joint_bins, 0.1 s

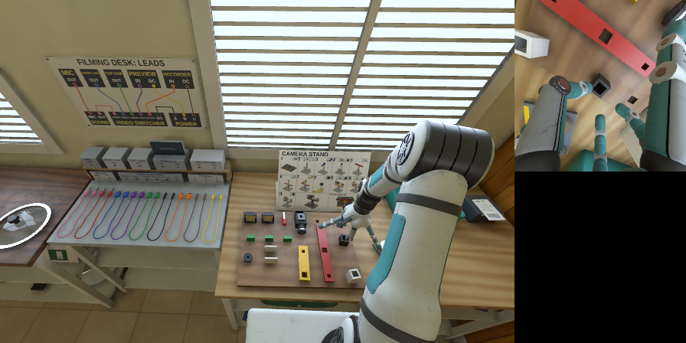R joints 21 41 111 2 31 -1, 512 -167 895, -3 2 -100, 93 -36 -3, 51, tips 0 -33 146, 111 -36 131, 20 27 146, -19 27 147, -113 -37 129. Torso joints 772. Base. Camera 24 189 1720, 70 3 -71, 4 -100 0

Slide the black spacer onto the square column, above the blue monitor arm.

127 130 129 126 124 120 81 128 128 128 128 128 128 128 128 128 128 128 128 128 128 128 128 128 128 128
